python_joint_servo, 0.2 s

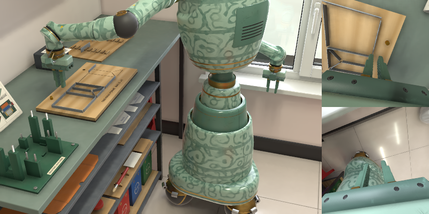R joints 34 -10 142 91 148 79 80, 3 -377 549, 1 1 -100, -87 -50 -1, 30. L joints 117 119 -117 84 110 -95 -58, 178 702 870, 0 0 -100, 81 58 0, 12. Torso joints 312. Base. Camera -1242 1246 1652, 69 -50 -52, -59 -80 -2
right.servo_j([0.587, -0.166, 2.476, 1.596, 2.583, 1.375, 1.396])
right.gripper.move(0.030)
left.servo_j([2.045, 2.074, -2.041, 1.464, 1.926, -1.651, -1.011])
left.gripper.move(0.012)
torso.move(0.312)
base.move(0.000, 0.000, 0.000)

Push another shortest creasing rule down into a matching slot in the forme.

right.servo_j([0.588, -0.164, 2.475, 1.592, 2.580, 1.373, 1.399])
left.servo_j([2.043, 2.074, -2.038, 1.470, 1.926, -1.653, -1.004])
base.move(0.001, -0.002, -0.017)
